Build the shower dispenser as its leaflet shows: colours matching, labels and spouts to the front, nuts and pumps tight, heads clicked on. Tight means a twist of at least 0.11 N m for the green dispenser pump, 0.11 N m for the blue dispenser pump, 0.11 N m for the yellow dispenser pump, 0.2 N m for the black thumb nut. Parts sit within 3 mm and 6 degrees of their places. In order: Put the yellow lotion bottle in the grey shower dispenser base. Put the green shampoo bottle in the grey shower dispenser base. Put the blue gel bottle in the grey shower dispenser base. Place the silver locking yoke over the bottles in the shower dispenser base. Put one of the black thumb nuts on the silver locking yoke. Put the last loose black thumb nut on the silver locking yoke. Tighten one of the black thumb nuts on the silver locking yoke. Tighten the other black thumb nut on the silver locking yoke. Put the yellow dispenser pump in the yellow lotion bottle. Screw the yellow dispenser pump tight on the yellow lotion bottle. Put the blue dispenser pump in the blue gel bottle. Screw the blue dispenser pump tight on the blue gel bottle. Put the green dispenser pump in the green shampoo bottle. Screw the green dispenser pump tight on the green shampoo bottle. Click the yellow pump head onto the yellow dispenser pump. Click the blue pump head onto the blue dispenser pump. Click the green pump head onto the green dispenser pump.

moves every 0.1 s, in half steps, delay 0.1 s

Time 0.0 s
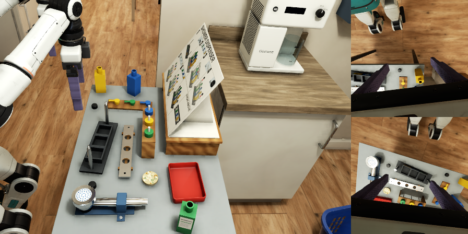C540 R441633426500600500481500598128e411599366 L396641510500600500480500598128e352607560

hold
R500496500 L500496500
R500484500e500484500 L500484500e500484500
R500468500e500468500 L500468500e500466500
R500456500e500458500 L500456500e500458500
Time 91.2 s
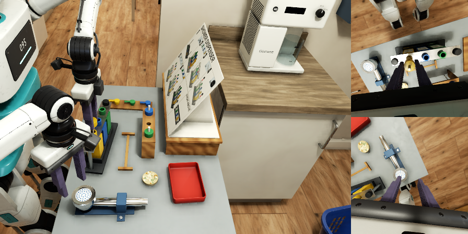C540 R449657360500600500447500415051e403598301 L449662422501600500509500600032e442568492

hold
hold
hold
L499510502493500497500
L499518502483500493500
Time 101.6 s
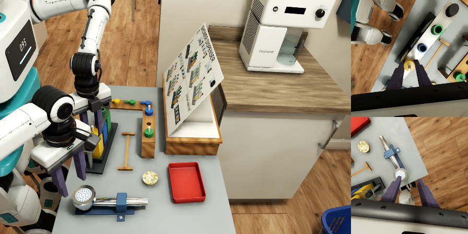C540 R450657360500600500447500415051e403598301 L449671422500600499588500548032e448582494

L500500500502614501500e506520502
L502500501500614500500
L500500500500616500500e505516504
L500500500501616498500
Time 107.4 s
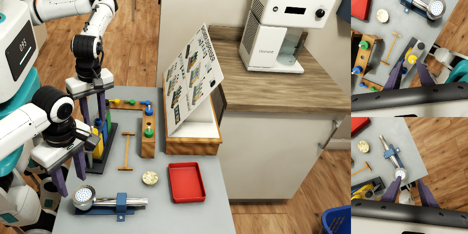C540 R449657360500600500447500415051e403598301 L453657426500600500424500435041e449586502

L581514575500444500500
L583522576500432500500e492506555
L583524576500426500500
L583524576500426500500
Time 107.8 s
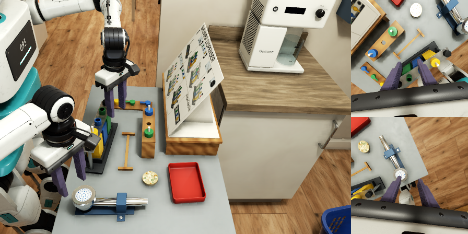C540 R450657360500600500447500415051e403598301 L471660443500600500460500408048e447589515

L583524576501438498500
L581524575501452498500
L568520561501468498500e498512514
L549514544503482499500e498502506
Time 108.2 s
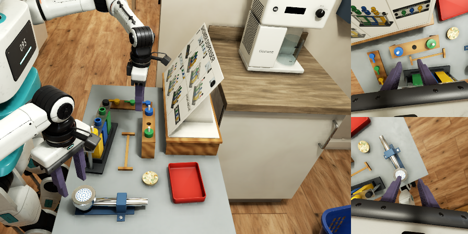C540 R450657360500600500447500415051e403598301 L489665460499600499504499400048e446593521

L525506523501492498500
hold
hold
hold
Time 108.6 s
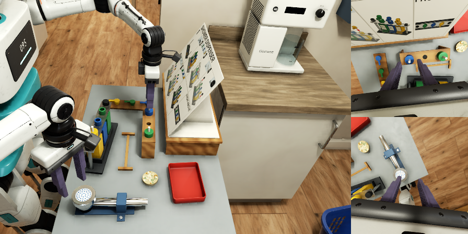C540 R449657360500600500447500415051e403598301 L494666464500600500509500400048e446593522

hold
hold
L502518501
L502536501502500501500
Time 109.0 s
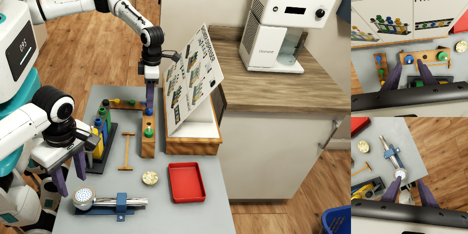C540 R449657360500600500447500415051e403598301 L494668464500600500509500400048e446594522

L502544501
L502542501
L500538500
L498532499500500500477
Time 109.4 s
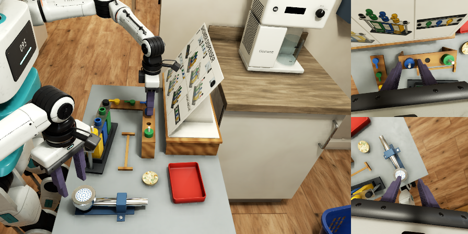C540 R450657360500600500447500415051e403598301 L494677464500600501509501400048e447599521

L500518500
L500506500
hold
hold
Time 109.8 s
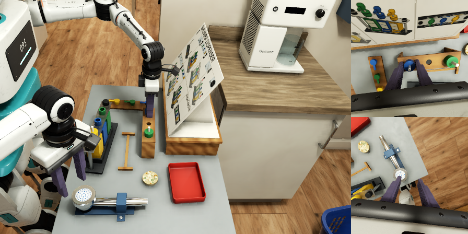C540 R450657360500600500447500415051e403598301 L494679464500600501509501400032e447600521

hold
L500494500
L500460500
L501424498498500499490e494458504
L500404500e494446500
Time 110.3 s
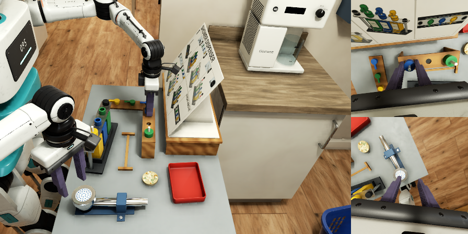C540 R450657360500600500447500415051e403598301 L494673464500600500509500400032e447595522

L494402498502494501500
L472418484502464501500
L450436470500434500500
L441452464500412500500e488458497
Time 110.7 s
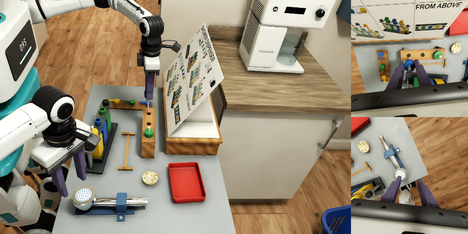C540 R450657360500600500447500415051e403598301 L490654462501600500528500404032e444585522

L441462464499396502500e489456491
L446472469499388502500e489460489
L453476472499386502500e489462489
L455478473499386502500e488462486
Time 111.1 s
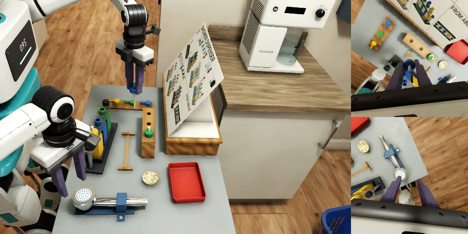C540 R450657360500600500447500415051e403598301 L477645453501600500593499463032e442576520

L457480473501386503500e487462484
L456480475502386501500e485460483
L455480473500384500500e481456483
L451484471500384500500e478454480
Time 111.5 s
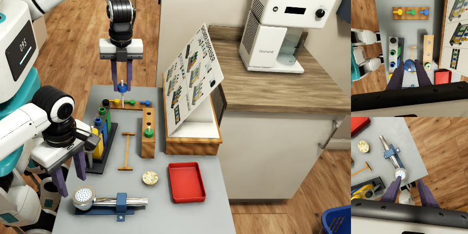C540 R450657360500600500447500415051e404598301 L468641448500600501592499538032e438566516

L446486469500386500500e476452475
L439494464500396500500e476454470
L437508463500410500500e477460467
L455534473499430502500e486478470
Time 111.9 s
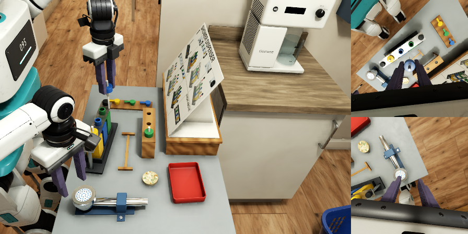C540 R449657360500600500447500415051e403598301 L454640439501600501527499596032e433556509

L476556485497452501500
L490568494497476501500
L496570498500492500500
L500564500
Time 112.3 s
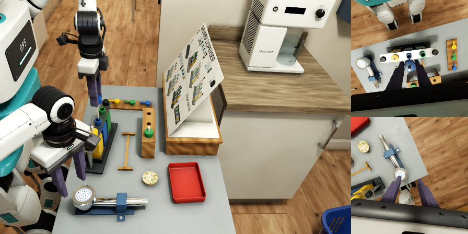C540 R450657360500600500447500415051e403598301 L450652437500600500505500600032e435558504

L500556500e514516486
L500534500e508508492
L500512500e503502499
hold
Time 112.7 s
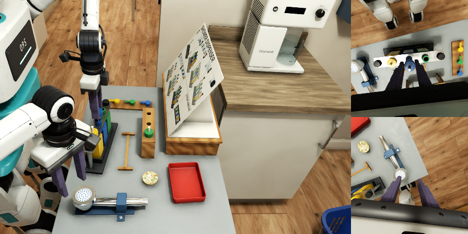C540 R450657360500600500447500415051e403598301 L450662437500600501504499600032e437561502

hold
L500508500491500496500
L497518501483500493500
L497520503480500491500
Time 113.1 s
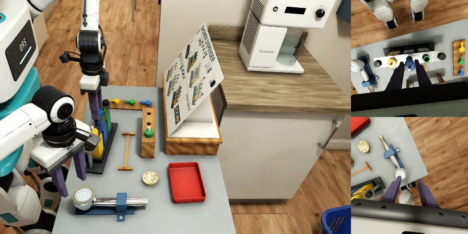C540 R450657360500600500447500415051e403598301 L450663437502600496504504600032e437561506

L499520502482500492500
L500516500
L500512500498492499500
L502508496498452506500e493484482
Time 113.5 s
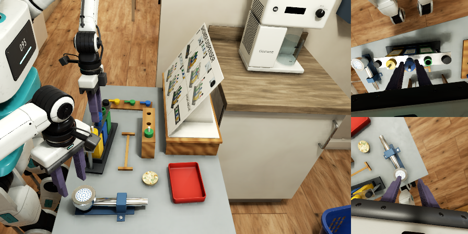C540 R450657360500600500447500415051e403598301 L450668438507599486502514599032e436561510

L502506496493410512500e484472472
L503506497494392515500
L503504497498388516500
L503502497504388517500e480472444
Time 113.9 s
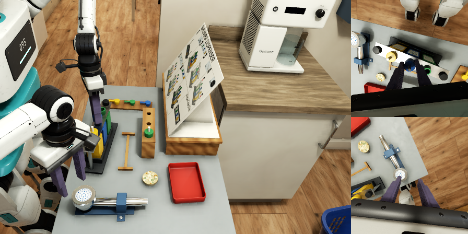C540 R449657360500600500447500415051e403598301 L450669437507599487441515579032e433555503

L501502498510396517500
L500504500512436512500
L499506502515478506500
L499506502509498504500
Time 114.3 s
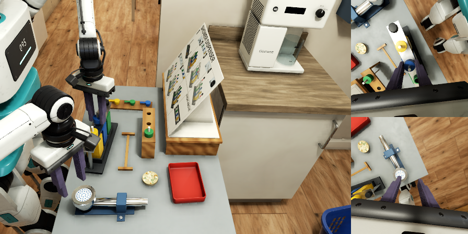C540 R450657360500600500447500415051e404598301 L450669437502600497405502531032e432554492

L500506500
L500504500500500500500
hold
hold
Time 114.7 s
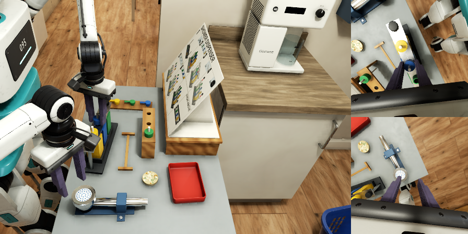C540 R449657360500600500447500415051e403598301 L450670437500600500405500530032e432554491

L499504502500548500500
L499504502500594500500e524528530
L499504502500610500500
L501504503500612500500e526534531
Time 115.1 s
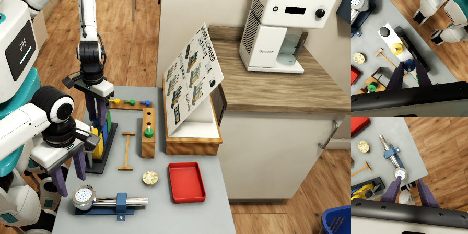C540 R449657360500600500447500415051e403598301 L450670437501600500428501569032e436559496

L501504503500610500500
L501504503500610500500e520534524
L501504503500612500500
L502504501500612500500e518534519
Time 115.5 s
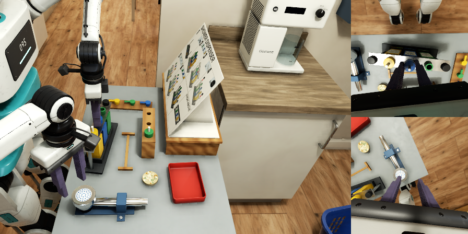C540 R449657360500600500447500415051e403598301 L450670437500600499503501600032e441566502

L502504501500612500500
L502504501501610498500e514530512
L502504501501610498500
L502504501500612500500e511526511
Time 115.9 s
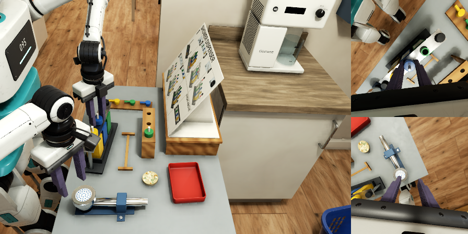C540 R449657360501600500447500415051e403598301 L450670437500600500583500556032e444573506

L504504502500612500500
L502504501501610498500
L503504499501610498500e508524506
L503502499500612500500
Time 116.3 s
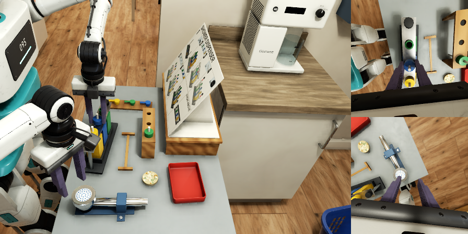C540 R449657360500600500447500415051e403598301 L450670437500600500599500486032e446578508

L503504499500612500500e506520507
L503504499498612499500
L503502499498610499500e505518504
L503502499498610499500
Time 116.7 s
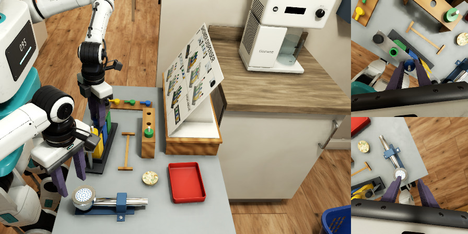C540 R449657360500600500447500415051e403598301 L450671437500600500555500416032e447583509

L501502498499612497500
L501502498499610497500e504516502
L500502500498610499500
L500502500500610500500e503514503
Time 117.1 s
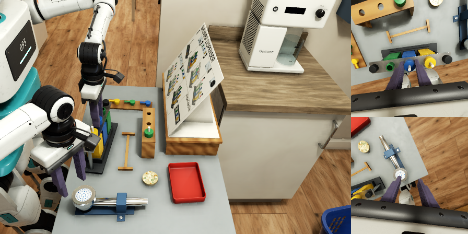C540 R449657360500600500447500415051e403598301 L450671437500600500473500404032e448587510

L500502500500610500500
L500502500500602500514
L500502500500562500509e501506503
hold
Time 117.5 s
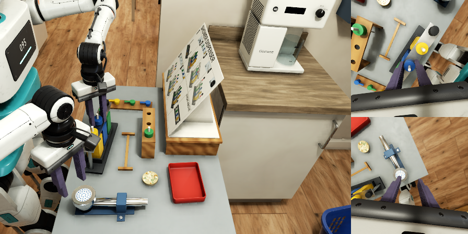C540 R449657360500600500447500415051e403598301 L450671437500600500414500450034e449589510

hold
L500500500500500500500
hold
L500500500500492500500
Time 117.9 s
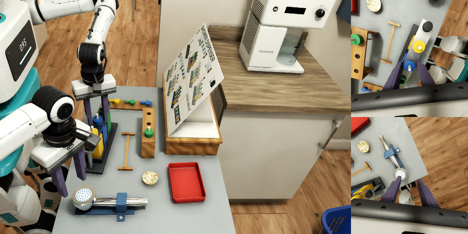C540 R450657360500600500447500415051e403598301 L450671437500600500412500453041e449589510

L500500500500450500500
L500500500500406500500e498488499
L500500500500388500500
L500500500500386500500e496482494
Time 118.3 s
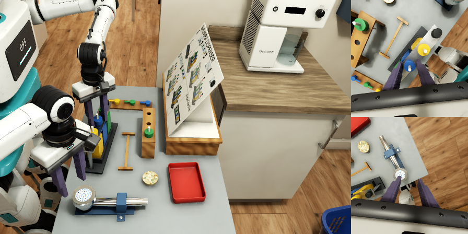C540 R450657360500600500447500415051e403598301 L450671437500600500444500417041e448587510

L500500500500386500500
L500500500500386500500e495480496
L500500500500384500500
L500500500500384500500
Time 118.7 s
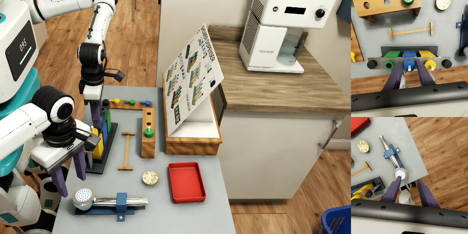C540 R450657360500600500447500415051e403598301 L450671437500600500528500404041e447583509

L500500500500386500500e494480493
L500500500500386500500
L500500500500386500500e492476492
L500500500500386500500
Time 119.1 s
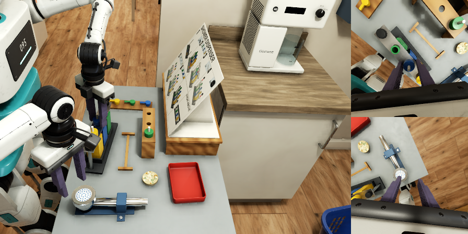C540 R449657360500600500447500415051e403598301 L450671437500600500592500461041e446579508

L500500500500384500500e493476491
L500500500500384500500
L499500502500386500500e490474487
L500500500499386502500
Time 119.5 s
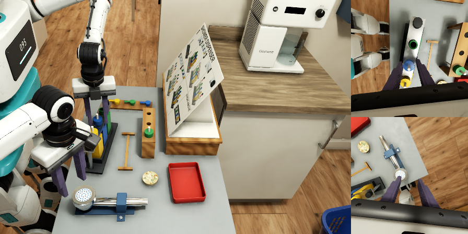C540 R450657360500600500447500415051e403598301 L450671437501600500588499547041e444573505

L500500500499384502500e486472486
L500500500500384500500
L500500500500386500500e484468480
L500500500500386500500
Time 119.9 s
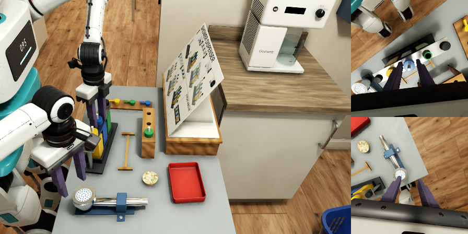C540 R449657360500600500447500415051e403598301 L450671437500600500519500598041e441567502

L500500500500386500500
L499500502499386502500e480468476
L500498500500384500500
L500498500500384500500
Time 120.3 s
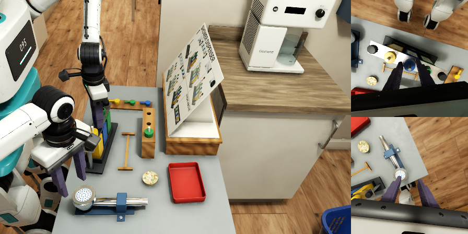C540 R450657360500600500447500415051e403598301 L450671437500600500428500569041e436559496

L500500500500386500500e475468468
L500500500500394500484
L500500500500436500500
L500500500500478500500
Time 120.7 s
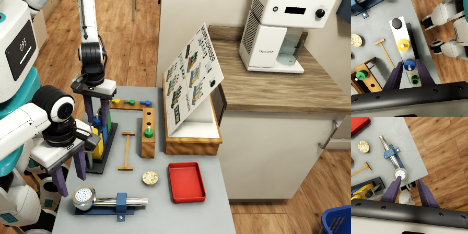C540 R450657360500600500447500415051e403598301 L450671437500600500400500507041e432554490

hold
L500500500
hold
hold
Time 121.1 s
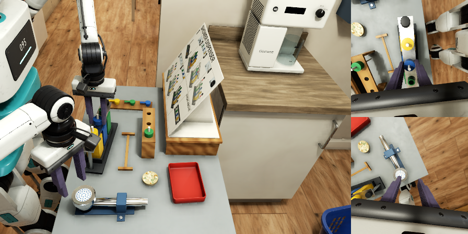C540 R449657360500600500447500415051e403598301 L450671437500600500400500502032e432554490

hold
L500500500500550500490
L500500500498600499500e524526532
L500500500499614502500
L500500500500614500500e526534531
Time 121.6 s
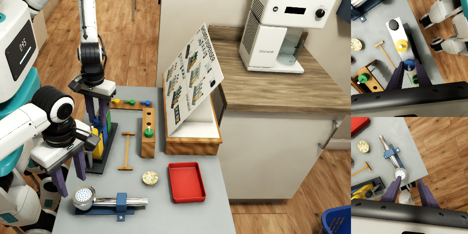C540 R450657360500600500447500415051e403598301 L450671437500600500413500549032e436558495

L500500500500614500500
L500500500500614500500e521534526
L500500500500614500500
L500500500500616500500e516532520
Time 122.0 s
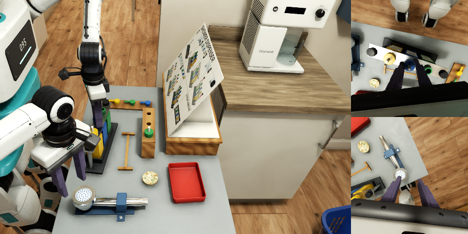C540 R450657360500600500447500415051e403598301 L450671437500600499494501600032e441566502

L500500500502616501500
L500500500502614501500e514528514
L499500502500614500500
L499500502500614500500e512528514
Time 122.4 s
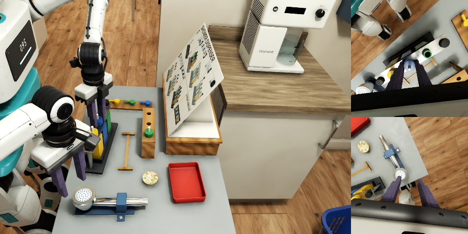C540 R450657360500600500447500415051e403598301 L450671437500600499573500568032e444573505

L500500500500614500500
L500500500501616498500e508522506
L502500501501616498500
L502500501500614500500e506518507
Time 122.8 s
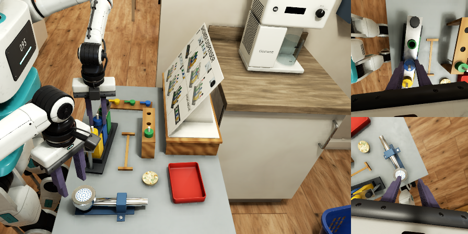C540 R450657360500600500447500415051e403598301 L450671437500600500600500497032e446579508

L502500501500614500500
L502500501501616498500
L502500501499616497500e504516506
L502500501498614499500
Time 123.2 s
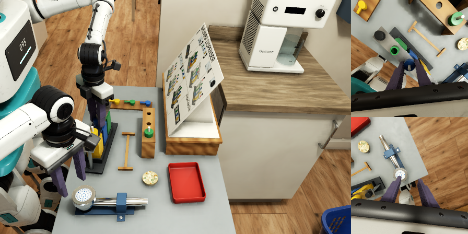C540 R449657360500600500447500415051e403598301 L450672437500600500561500421032e447583509

L503500499500614500500e504516502
L503500499501616498500
L503500499499616497500e503514503
L503500499498614499500
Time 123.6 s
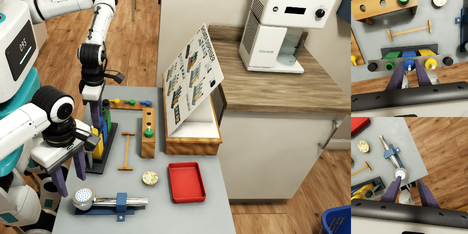C540 R449657360500600500447500415051e403598301 L450672437500600500466500406032e448587510

L503500499498614499500e502512501
L503500499498608499514
L503500499500566500509
L501500498500522500500
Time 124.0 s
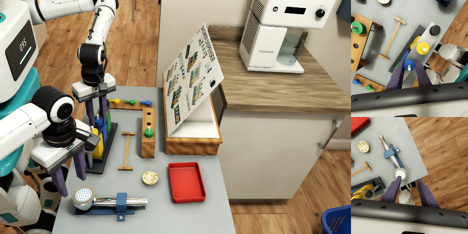C540 R449657360500600500447500415051e403598301 L450672437500600500413500451032e449590511

hold
L500500500500492500500
L500500500500454500500
L498500499500414500500e497484497
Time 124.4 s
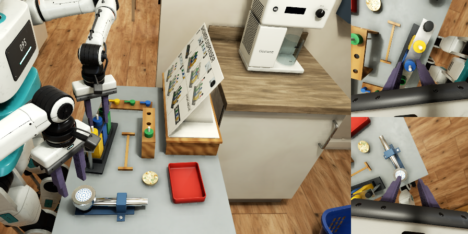C540 R450657360500600500447500415051e403598301 L451672437500600500415500447041e449590511

L498500499500396500500
L500500500500394500500
L500500500500394500500e497484497
L500500500500394500500
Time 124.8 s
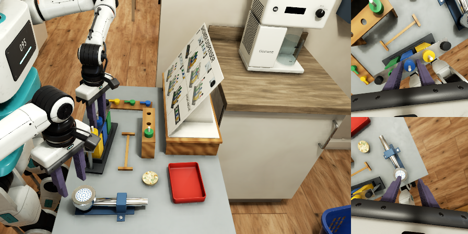C540 R450657360500600500447500415051e403598301 L450672437500600500478500402041e448586510

L500500500500394500500
L500500500500400500484e495482496
L500500500502438501500
L500500500502480501500
